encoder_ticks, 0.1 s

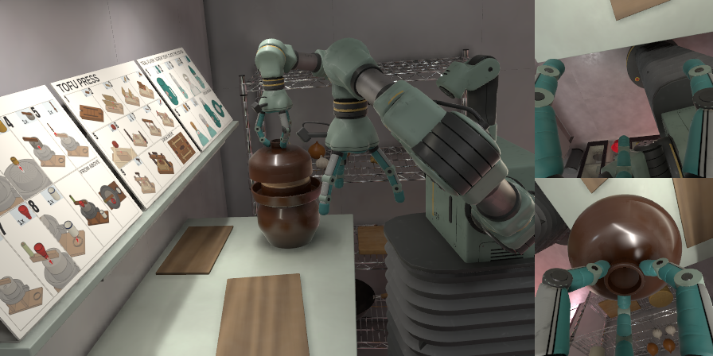R joints 145 45 -124 83 -102 130 -130, 458 -345 1164, 0 0 -100, 40 -92 0, 41, tips 0 -27 146, 25 15 146, -25 15 146. L joints 136 43 -90 108 -98 137 -58, 343 200 1182, 0 0 -100, 19 -98 0, 142, tips 0 82 147, 71 -41 147, -71 -41 147. Torso joints 283. Base. Camera 503 1137 1524, 0 -95 -30, -100 3 -8
3698,2564,637,2996,887,3522,574,41,0,-27,146,25,15,146,-25,15,146,3599,2532,1026,3280,930,3606,1384,142,0,82,147,71,-41,147,-71,-41,147,283,0,0,2048

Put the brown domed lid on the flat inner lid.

3737,2618,567,2971,837,3553,490,26,0,1,132,-8,-5,125,7,-6,126,3599,2532,1026,3280,930,3606,1384,142,0,82,147,71,-41,147,-71,-41,147,283,0,0,2048
